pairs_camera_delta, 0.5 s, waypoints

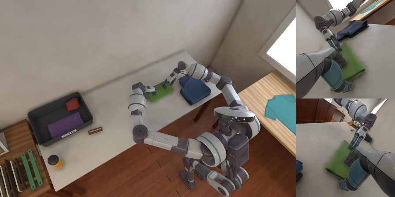R 207 -134 1923, -17 59 79, -81 37 -46, 66, tips 21 15 153, 30 101 154, 6 101 154. L 21 -30 1838, 1 48 87, -83 49 -27, 66, tips 21 -15 153, 30 -102 154, 6 -101 154. Base. Camera 1546, 8 -54 -84

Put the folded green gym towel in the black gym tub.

R: position x=-4 y=+4 z=+3 rotation rx=-0.3 ry=-0.3 rz=+0.1 grip=-22 thumb thumb_x=+0 thumb_y=+6 thumb_z=+0 index index_x=+0 index_y=-8 index_z=+0 middle middle_x=+0 middle_y=-7 middle_z=+0 | L: position x=+2 y=+1 z=+4 rotation rx=-0.1 ry=+0.6 rz=-0.3 grip=-24 thumb thumb_x=+0 thumb_y=-6 thumb_z=+0 index index_x=+0 index_y=+8 index_z=+0 middle middle_x=+0 middle_y=+7 middle_z=+0 | base forward=+0 left=+0 turn_left=+0.0
